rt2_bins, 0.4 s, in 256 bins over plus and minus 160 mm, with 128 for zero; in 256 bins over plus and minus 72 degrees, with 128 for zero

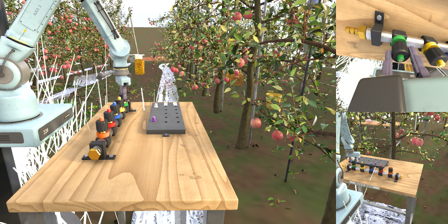R 444 147 941, 0 0 -100, 41 -91 0, 33. Camera 638 -800 1155, 1 95 -30, 100 -1 0

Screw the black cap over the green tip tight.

0 138 127 128 129 128 40 174
